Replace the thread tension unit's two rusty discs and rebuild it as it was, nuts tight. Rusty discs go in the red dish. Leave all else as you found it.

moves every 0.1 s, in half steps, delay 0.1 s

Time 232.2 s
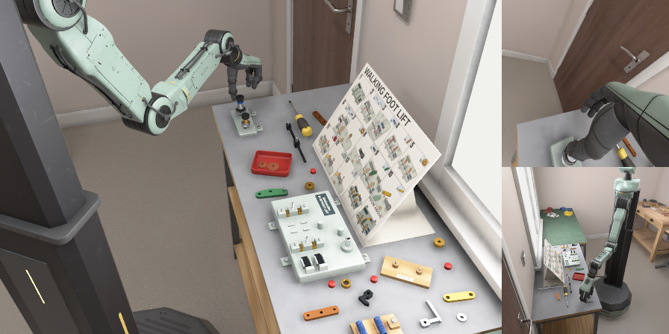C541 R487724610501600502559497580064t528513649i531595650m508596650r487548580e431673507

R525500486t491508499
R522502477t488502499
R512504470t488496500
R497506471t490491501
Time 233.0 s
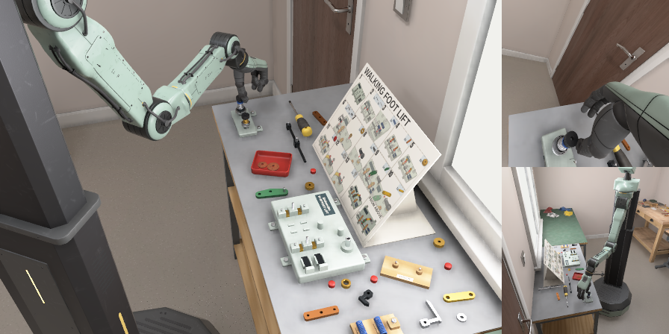C541 R489724603502600502559497580060t511517648i531595650m508596650r487548580e429676502

R478500513t508497501
R483500521t510500501
R490500524t510504500
R499500525t508508500
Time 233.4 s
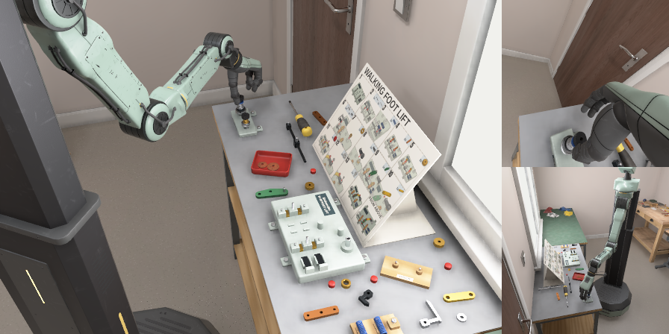C541 R485724606501600502559497581070t517507649i531595650m508596650r487548580e428675503

R511500521t505510500
R522498515t502511500
R526498504t499511500
R526500495t495510499
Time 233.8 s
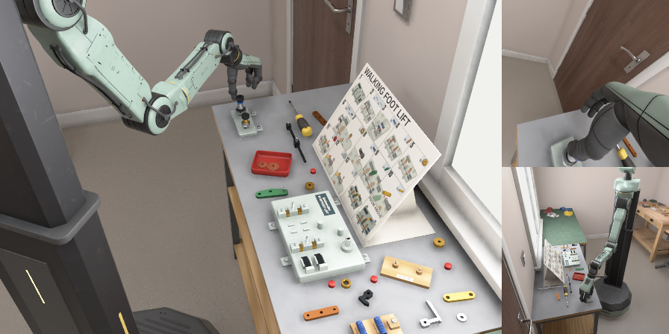C541 R487724610501600502559498580063t528514649i531595650m508596650r487548580e431673507

R525500486t491506499
R520502476t489501500
R511504472t488495500
R496506473t490491501
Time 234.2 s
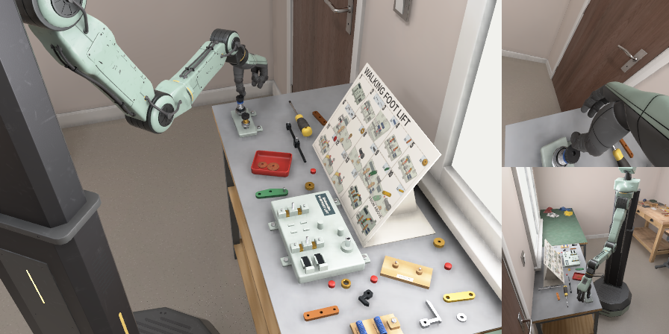C541 R492723607502600503560497580048t522529647i531595650m508596650r487548580e432674505

R485506477t494488501
R479506483t498486501
R471504491t502487501
R467504496t504490501
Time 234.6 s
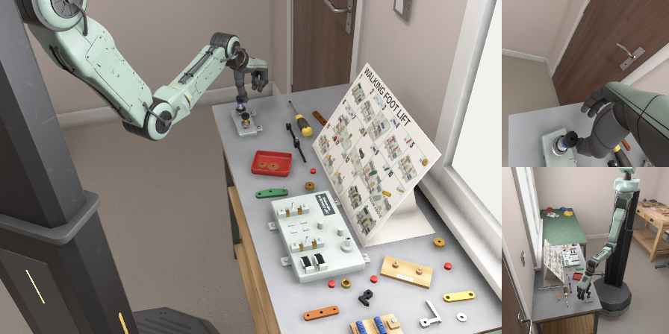C541 R489724603502600502559497580058t512518648i531595650m508596650r487548580e429676501

R477502499t507495501
Rt505500500
Rt503505500
hold
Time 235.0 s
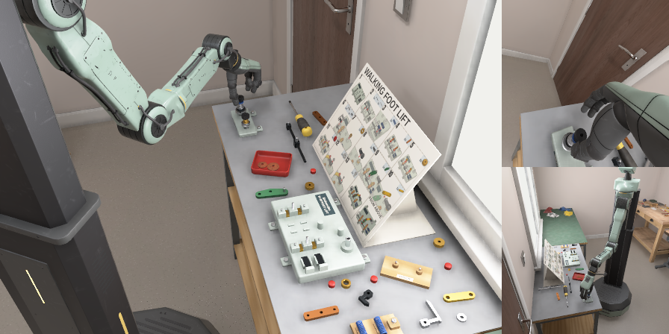C541 R485724603502600502559497581065t518512649i531595650m508596650r487548580e427677500

R502500501t501504500
R499500513t501504500
R497500525t501505500
R499498530t501507500
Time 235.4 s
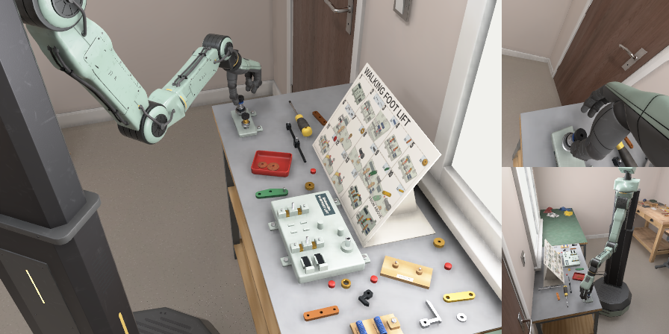C541 R485725604501600502559498581065t519512649i531595650m508596650r487548580e428676502

R504498527t501509500
R513498522t500511500
R522498515t498512499
R528498505t496511499
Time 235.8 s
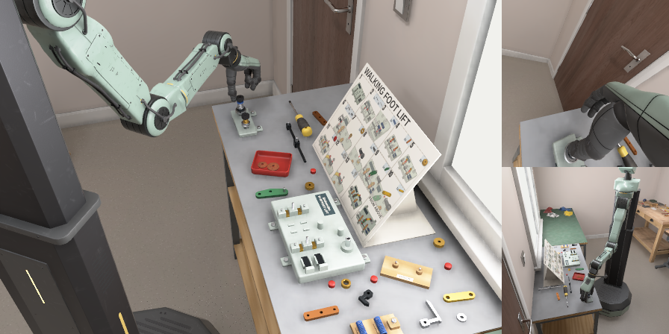C541 R486725609501600502559498580062t524514649i531595650m508596650r487548580e430674506

R528500494t493508499
R526500484t491502500
R518502477t490497500
R507504472t492492500
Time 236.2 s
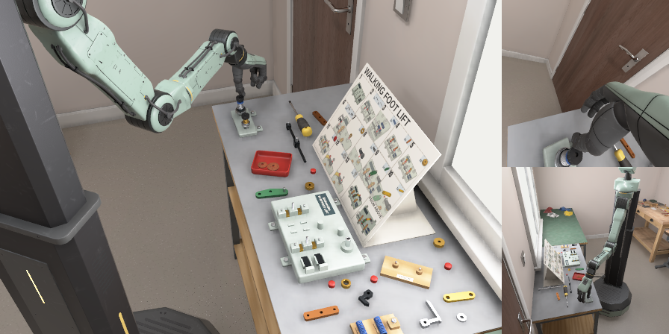C541 R491724608501600502560497580048t521528648i531595650m508596650r487548580e432673506

R496504473t495489500
R487504478t498488501
R481504484t501488501
R472502493t504490501
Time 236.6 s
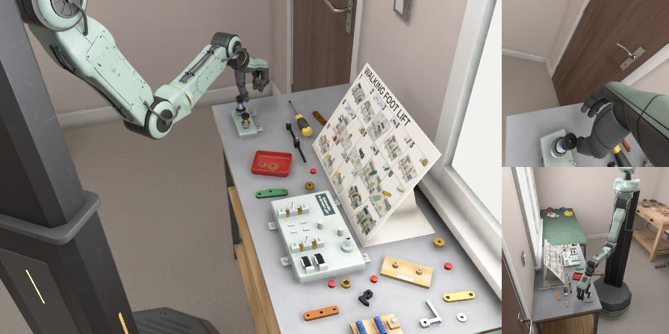C541 R490724603501600502559497580057t513519648i531595650m508596650r487548580e430676502

R471500502t505494501
R475500514t507497501
R482500523t505501500
R493500528t504503500
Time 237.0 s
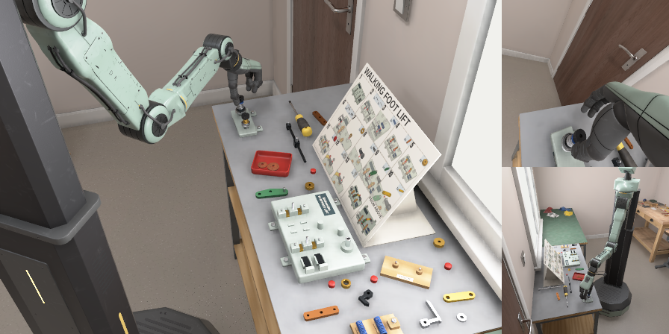C541 R485725604501600502559497581066t518510649i531595650m508596650r487548580e428676502

R504500527t503505500
R515500523t501506500
R524500516t499507500
R528500505t497507500
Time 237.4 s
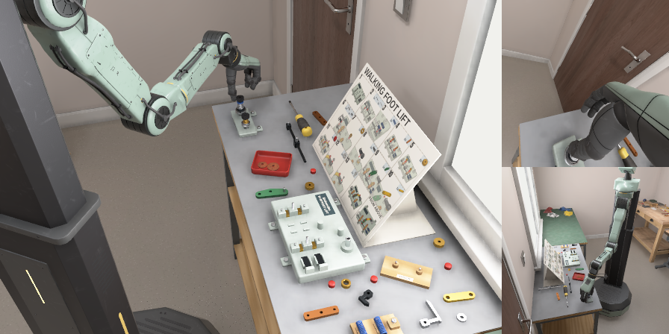C541 R486725610501600502559497580064t524512649i531595650m508596650r487548580e430673507

R533498494t495506500
R527502481t493502500
R520502471t492499499
R507504466t492495499
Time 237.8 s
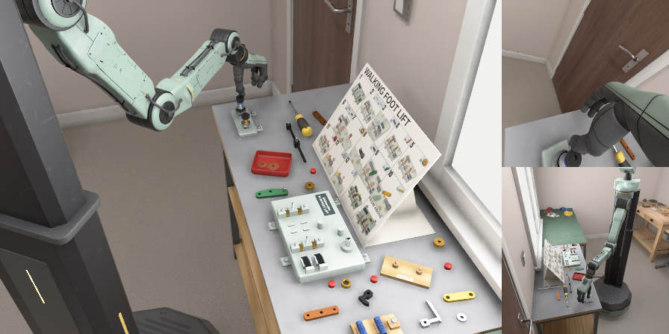C541 R491724609501600502560497580052t523524649i531595650m508596650r487548580e432673506

R494506465t494492500
R483504472t497490500
R475502482t500491501
R471502493t502494500
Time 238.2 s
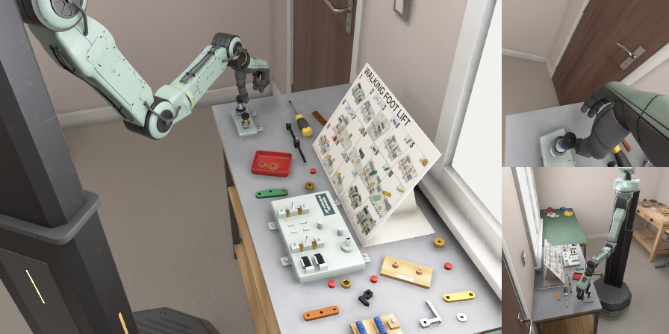C541 R490724603501600502559497580059t514518648i531595650m508596650r487548580e430676501

R471502502t504496501
R481500503t505499500
Rt504501500
Rt502503500
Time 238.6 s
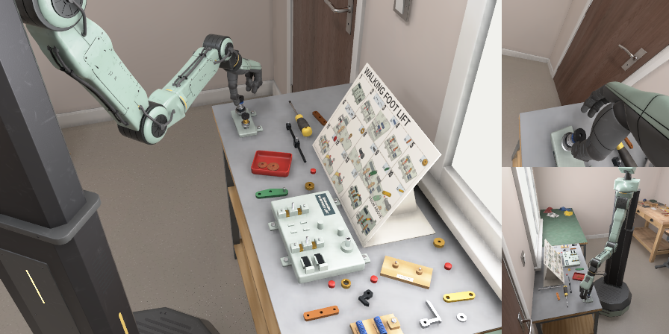C541 R485725603502600502559497581064t518512649i531595650m508596650r487548580e427677500

Rt501504500
R500500500500498500500t500501500i500498500m500498500
R499500502500492500500i500495500m500495500
R497498501500484500500i500491500m500492500
R494498500500466500500i500489500m500490500
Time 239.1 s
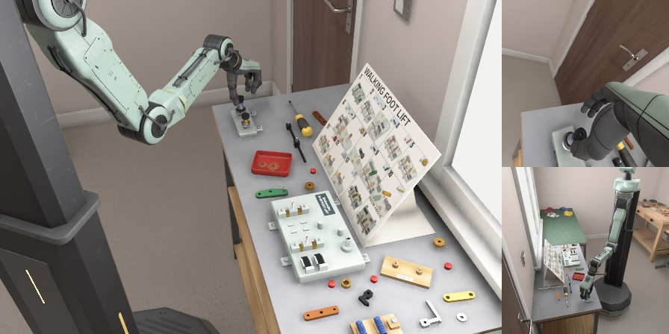C541 R485725603501600502556497583060t519513648i531592650m508592650r487548580e428676500

R491498496500450500500i500489500m500489500
R490498494500444500500t500505500i499499500m500499500
R490498492500440500500t501514499i499498499m500498499r500500498
R492498493500438500500t500503500i500497500m500498500r499500500
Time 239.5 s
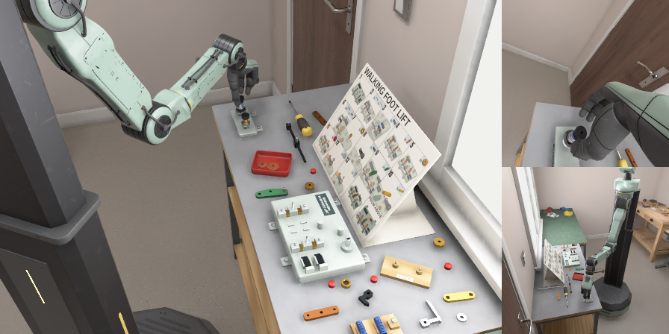C541 R483724602501600502522497598048t519516648i531583650m508584650r487548580e432675500

R493500491499436502500t500503500m500495500r500500501
R496498488499432502500t500501500i500501500m500501500r500500501
R499498487499428502500t501512499i499497499m500497499r500500498
R502500490499426502500t500502500i500499500m500499500r500500499
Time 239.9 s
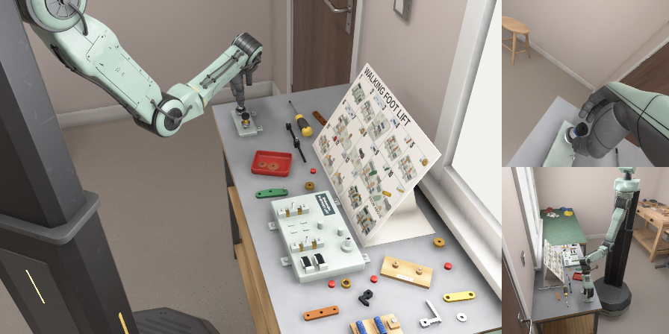C541 R482724600500600503472498596040t520522648i531581650m508582649r486548580e441670505

R503500493499428502500t500502500r500500501
R503500497499446502500t499502501r500500501
R503500499499468502500t500506500i500499500m500498500
R501498498499486502500t500509500i500495500m500496500
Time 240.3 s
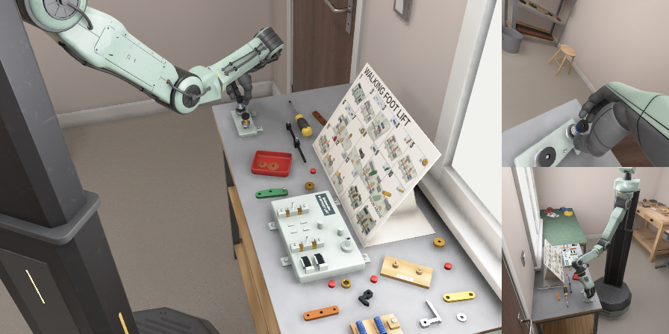C541 R482725598498600502433497574033t520527648i531579650m508580650r486548580e451661514

R499498497t500510500m500495500
Rt500510500i500495500m500496500
Rt500499500i500496500m500495500
Rt500502499i500498499m500499499
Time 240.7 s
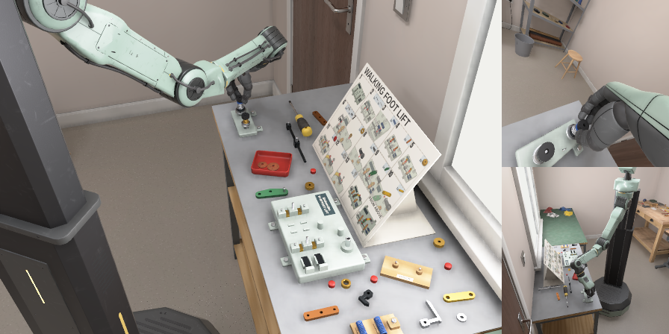C541 R482724598498600502430497571019t520536649i531574650m508575650r486548580e452660515

Rt501510497i499495498m499496498r500500498
Rt502520494i498492497m499493496r500500496
Rt502522493i498491497m499492497
R499498502500510500500m500492497r500500496
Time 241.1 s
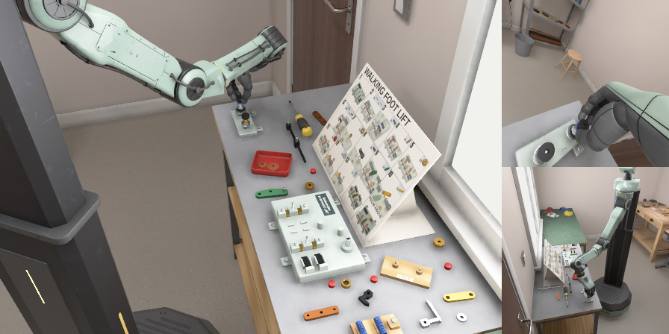C541 R482724598498600502430497571017t520537648i530572649m508573649r486548577e452660515

R499498502500524500500t501519494r500500497
R499498502501546498500i499491497r500500497
R499496502501564498500r500501497
R499496502500570500500
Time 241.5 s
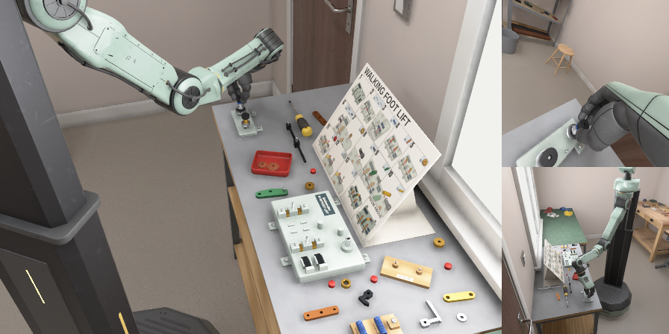C541 R482724598499600502450498587016t519537648i531572649m508574649r486548573e444668507

R501498503500572500500r500501497
R501498503501568498500
R501498503501566498500m499491496r500501497
R501498503501564498500
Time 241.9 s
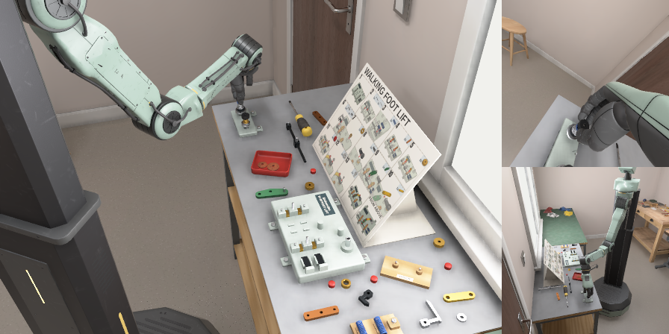C541 R482724598500600502501498600016t519537648i531571649m508574649r486550570e433676499

R504498501501562498500
R504498501501560498500t503520494r500501499
R504498501500558500500
R502498501500558500500
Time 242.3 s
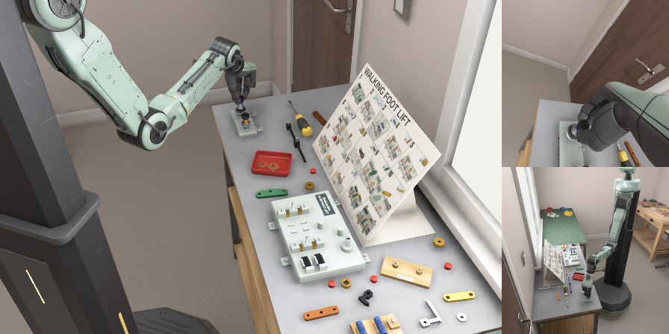C541 R482724598501600502546498589016t519537648i531571649m508573649r486551568e426678496

R502498501501560498500
R502498501499560497500
R502500501498560499500
R502500501498550499500
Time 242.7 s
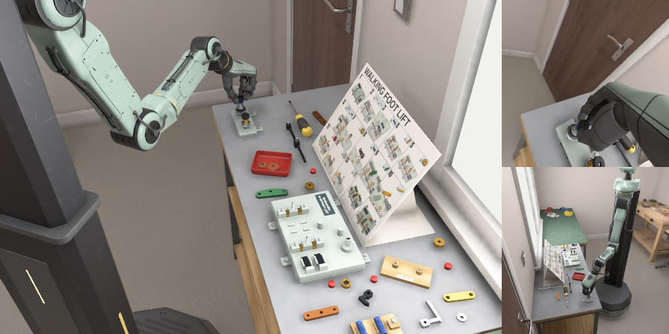C541 R482724598502600502580497560015t517538648i531571649m508573649r486551567e423678499

R503500499498534499500t506519494
R503500499498518499500
hold
Rt508519494m500492497
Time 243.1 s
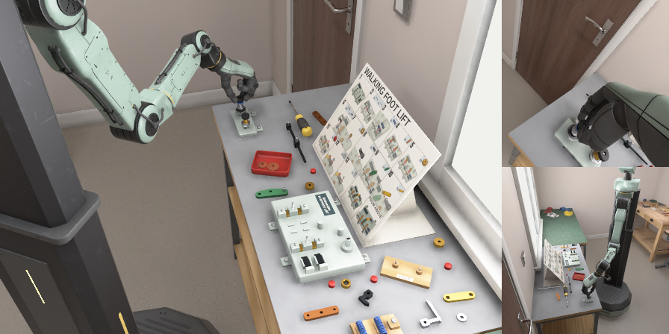C541 R482724598503600502591497542015t516538648i531570649m508573649r486551567e422677502

hold
hold
R503500499499506502500
R503500499499514502500
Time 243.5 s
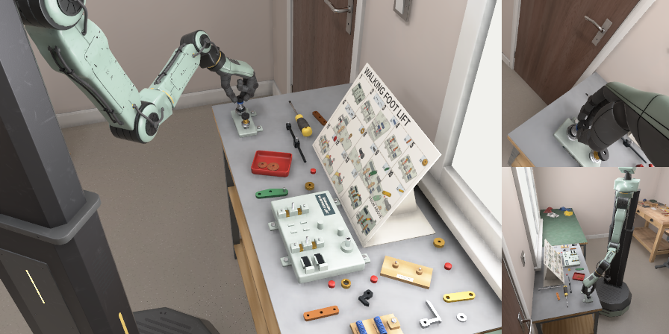C541 R482724598503600502591497541015t518538648i531570649m508573649r486551567e422677502

R503498499499534502500
R503498499497558501500
R503498499497572501500
R501498496498578499500
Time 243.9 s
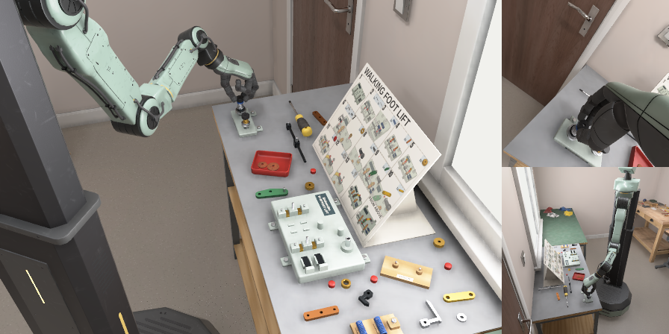C541 R482724599502600501599498511015t519538648i531570649m508573649r486551567e423673511

R501498496498578499500
R501498496497574501500
R501500496497564501500
R501500496497546501500
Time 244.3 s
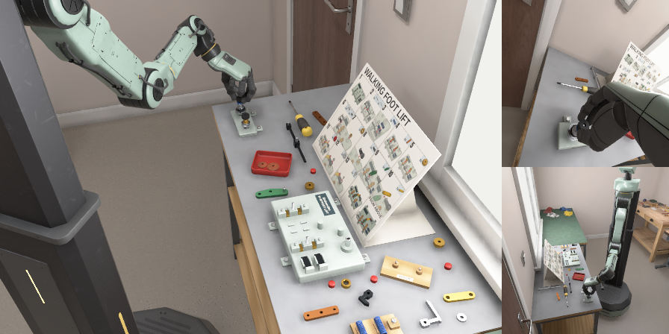C541 R482724599503600500590497457015t517538648i531570649m508573649r486551567e426661527

R501500496497528503500t509519494
hold
R500500494497504501500
Rt511519494m499490496
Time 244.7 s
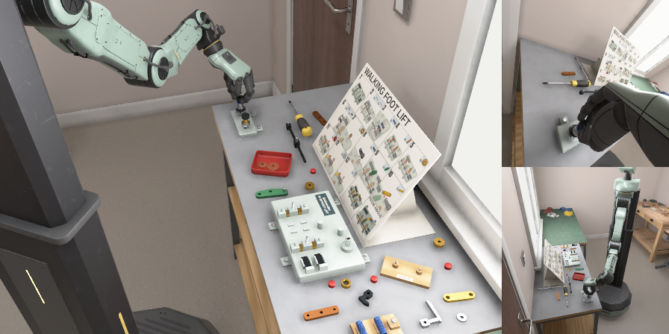C541 R482724599503600499582497443015t516538648i531570649m508574649r486551567e428657532

hold
R500500500500500500500
Rt512520494
hold
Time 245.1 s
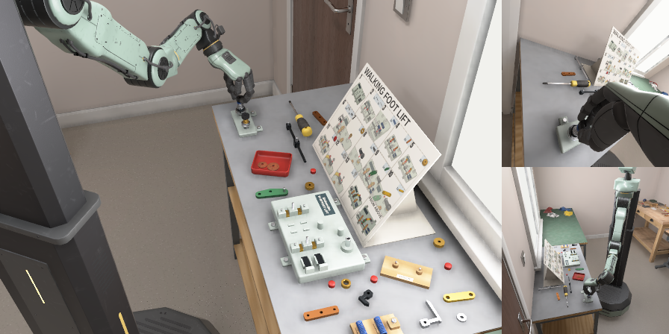C541 R482724599504600500582497443014t516538647i531570649m507574649r486551567e427657532

R501500498
Rt509514496i498495498m500493497
Rt503504499i499499499m500498499
Rt500499500i500501500m500501500
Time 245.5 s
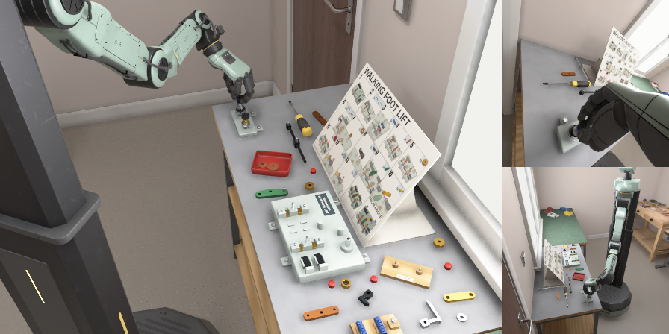C541 R482724599504600500582497443015t516538648i531570649m507574649r486551567e427658532

hold
Rt501500500i500501500m500501500
Rt501500500i500501500
Rt501498500i500504500m500503500
